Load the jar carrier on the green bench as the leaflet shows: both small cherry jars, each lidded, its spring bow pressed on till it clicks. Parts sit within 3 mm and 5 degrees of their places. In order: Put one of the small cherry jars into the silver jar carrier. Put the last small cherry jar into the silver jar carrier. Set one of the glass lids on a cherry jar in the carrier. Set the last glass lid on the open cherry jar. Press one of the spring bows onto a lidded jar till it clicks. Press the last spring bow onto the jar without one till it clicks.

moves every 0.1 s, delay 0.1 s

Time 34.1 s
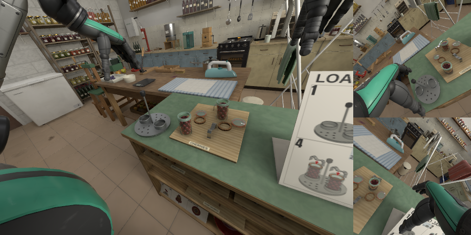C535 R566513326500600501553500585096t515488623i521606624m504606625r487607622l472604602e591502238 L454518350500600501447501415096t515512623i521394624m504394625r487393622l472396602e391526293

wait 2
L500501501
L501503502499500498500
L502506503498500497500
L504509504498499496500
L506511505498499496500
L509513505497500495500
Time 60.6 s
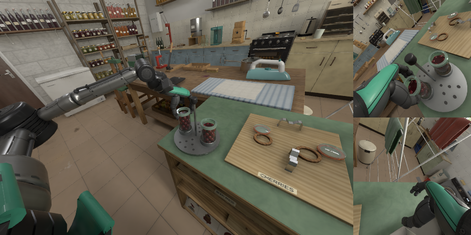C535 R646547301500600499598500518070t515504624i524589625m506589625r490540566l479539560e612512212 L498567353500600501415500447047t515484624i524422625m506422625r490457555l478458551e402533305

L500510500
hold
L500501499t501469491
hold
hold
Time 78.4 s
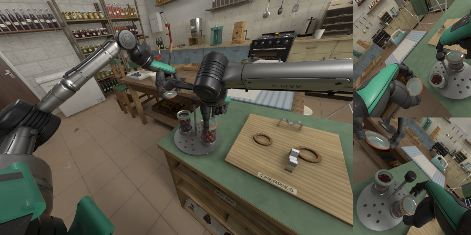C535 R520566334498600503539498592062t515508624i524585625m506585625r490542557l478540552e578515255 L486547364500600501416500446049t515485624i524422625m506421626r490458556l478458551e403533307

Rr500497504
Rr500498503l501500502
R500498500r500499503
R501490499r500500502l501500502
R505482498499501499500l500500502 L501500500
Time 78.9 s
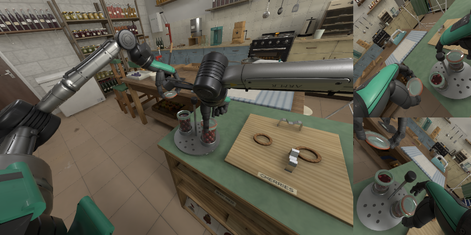C535 R520565334498600503539498592069t515505624i524589625m506589625r490539563l479539557e578515255 L486547364500600501416500446049t515485624i525422625m506421626r490458556l478458551e403533307

R516484492497503496500r500501502 L505504498499500500500
R528493486495504493500l500500502 L510509497
R538503481494505491500 L516514495t502482497
R542510479493506489500 L518516495e503499503
R543513478492507489500 L516514496
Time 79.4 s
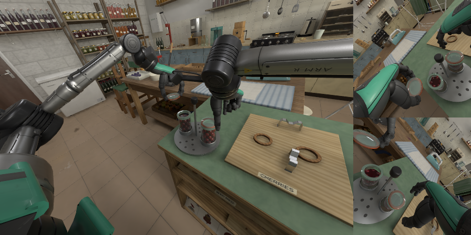C535 R530561329506600498544499590069t515504624i524589625m506589625r490540566l479539560e582511251 L490551363500600500416499446049t515485624i525422625m506421626r490458556l478458551e405533308

R542514478492507489500 L511509497500500499500
R543514478492507489500 L506505497
R543514478492506489500
R543514478492506489500
R542514478493506489500 L500499500
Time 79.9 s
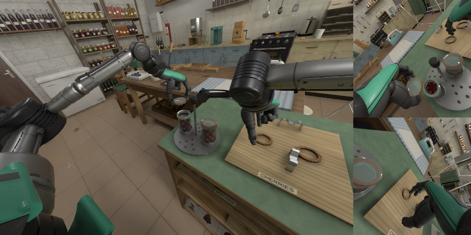C535 R553568317524596483554501584069t515504624i524589625m506589625r490540566l479539560e589510245 L495555362500600500416500446049t515485624i525422625m506421626r490458556l478458551e406533309

R539513480493506489500
R534511482494506491500
R526508487495504493500 L500500500
R519506490497503495500
R510503495498502497500
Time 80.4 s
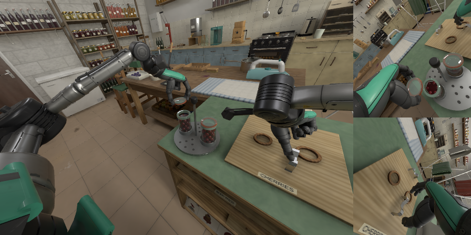C535 R572574308537588470562500578069t515504624i524589625m506589625r490540566l479539560e595511241 L495555362500600500416500446049t515485624i525422625m506421626r490458556l478458551e406533309

hold
hold
hold
hold
L502504492
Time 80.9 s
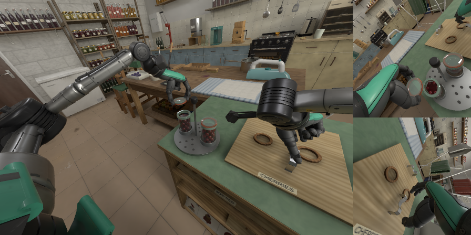C535 R575575307539587468564500577069t515504624i524589625m506589625r490540566l479539560e595511240 L495555362500600500416500446049t515485624i525422625m506421626r490458556l478458551e406533309

L504509484t503482497i498509499
L506513479501500501500
L506513478
L504513484
L502512492
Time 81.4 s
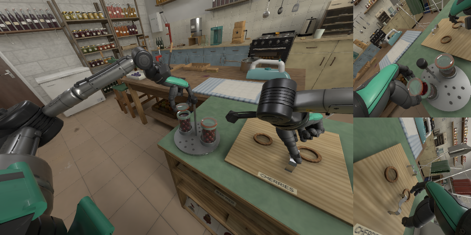C535 R575575307539587468564500577069t515504624i524589625m506589625r490540566l479539560e595511240 L497560355499600501416500446049t517485624i524421625m506421626r490458556l478458551e404534307

L500511498
L500509500t500482497
L500505500
hold
hold
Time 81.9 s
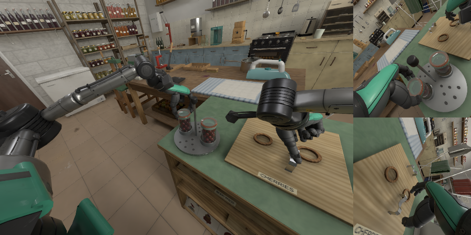C535 R575575307539587468564500577069t515504624i524589625m506589625r490540566l479539560e595511240 L498565353499600501416500446049t517485624i524421625m506421626r490458556l478458551e403535306

Lt500491499i500505500m500504500
Lt501500500i500500501m500501500
Lt500501500i500499500m500499500
Lt500502500i500498500m500498500
Lt500502500i500498499m500498500
Lt500502500i500497500m500497500
Lt500507500i500492500m500491500r500500503l501502502
Lt499507500m500493500r500501504l500501503
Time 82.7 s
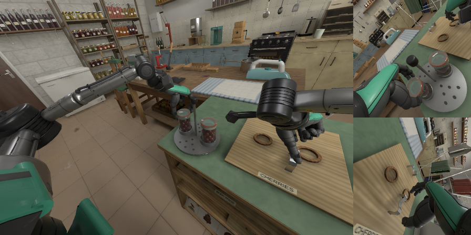C535 R575575307539587468564500577069t515504624i524589625m506589625r490540566l479539560e595511240 L498565353499600500416500446057t517489625i524418625m506417626r490458556l478458551e402535306

Lr500503504l501502506
Lt499502500r500501505l500501503
L500494500
L500483500t499500500r500500504l500500502
L500470500501500500500r500500502
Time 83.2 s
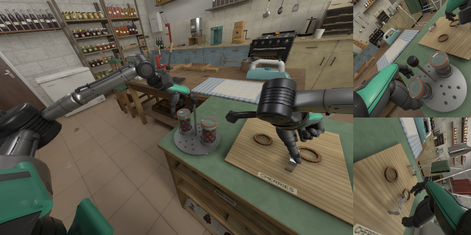C535 R575575307539587468564500577069t515504624i524589625m506589625r490540566l479539560e595511240 L498564353499600500416500446069t516495625i524411626m506411626r490459563l478460556e403535306

L500460500r500500502
L500454500r500500502l500500502
L501452499
L501452499l501500501e514485509
L500452500l501501501e515482509
